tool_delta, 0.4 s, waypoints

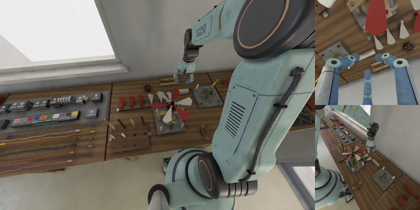R 161 493 480, 1 100 2, -64 -1 76, 44, tips 0 -30 147, 26 15 146, -26 15 146. Base. Camera 754, 0 86 51, 100 0 0

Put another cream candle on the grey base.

R627510469500502444501i501500500m500500500
